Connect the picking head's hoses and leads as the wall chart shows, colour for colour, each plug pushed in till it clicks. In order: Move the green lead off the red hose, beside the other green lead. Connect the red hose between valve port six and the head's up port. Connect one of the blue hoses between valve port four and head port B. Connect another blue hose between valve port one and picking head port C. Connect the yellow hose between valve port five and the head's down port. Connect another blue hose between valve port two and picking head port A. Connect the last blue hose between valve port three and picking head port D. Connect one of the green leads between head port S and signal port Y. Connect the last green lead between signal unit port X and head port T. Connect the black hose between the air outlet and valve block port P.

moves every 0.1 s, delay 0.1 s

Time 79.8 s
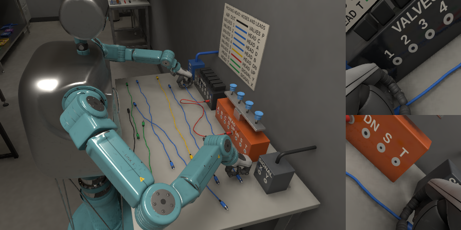C536 R563674397501600500597499524000t518538606i519552608m506544566e494624332 L522674557500600500407500462000t517463606i519447608m506457565e427625564

R492474510500493501500 L499473487500507500500e501488505
R491474512500492500500t502513493m500501498 L499474486500507500500e500488505
R492481510500494500500 L499481489500506500500t501494498m500499498
R496491505 L499491494
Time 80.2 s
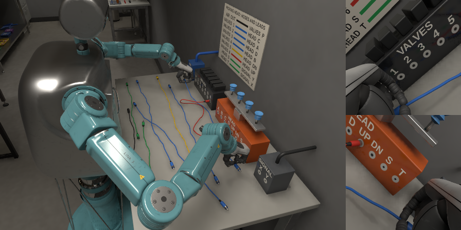C536 R559663401500600500594500533000t518538606i519552608m506544564e496620331 L521663552500600500404500471000t517463606i519447608m506456564e428621566

hold
hold
hold
R498499510501494500500 L501500496499506500500
R495499520501488500500 L502500491499513499500
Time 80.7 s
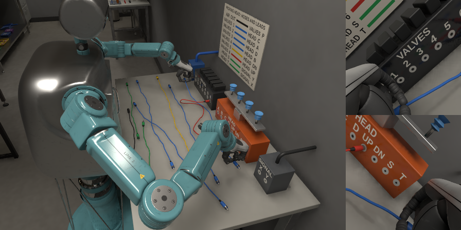C536 R559662402500600500594500534000t518538606i519552608m506545563e496620332 L521662551500600500404500473000t517463606i519447608m506455562e428620566

R493499526501484500500 L502499489499517498500
R492500528501483499500 L502499488499518499500
R492500529501483499500 L502499487499519499500
R492500530501483500500 L502499487499519499500
